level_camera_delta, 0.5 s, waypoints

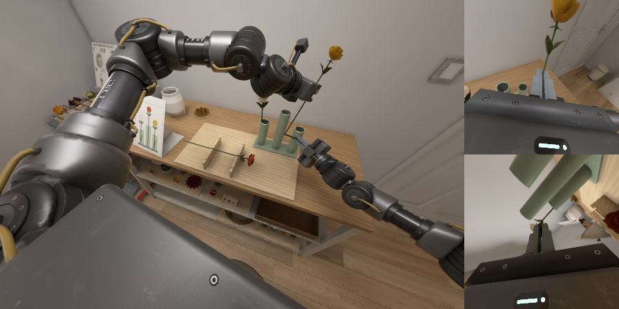R 273 447 482, -42 1 91, -49 83 -24, 5. L 260 232 480, 81 36 46, 49 1 -87, 2. Camera 648, 0 75 66, 100 0 0

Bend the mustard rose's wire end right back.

R512464506519500459496 L500501500500500500498
